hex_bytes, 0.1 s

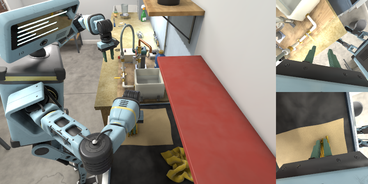R -28 715 481, -1 98 -22, -100 -1 -1, 11. L -189 536 923, 0 100 0, -76 0 -65, 41. Base. Camera 746, 0 67 74, 100 0 0

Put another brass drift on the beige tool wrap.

7F07E9812800800800FF2800800800800800800A1A800800800
